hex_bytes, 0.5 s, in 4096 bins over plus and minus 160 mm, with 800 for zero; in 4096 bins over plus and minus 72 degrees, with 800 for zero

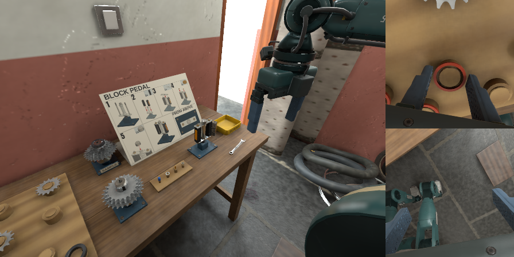R 187 204 332, 0 100 0, 91 0 41, 110. L -439 473 83, 0 100 0, 98 0 19, 46. Base. Camera 508, 0 56 83, 100 0 0

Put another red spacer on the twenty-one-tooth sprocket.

8008008008008008000007FF8037A9800800800B5A800800800
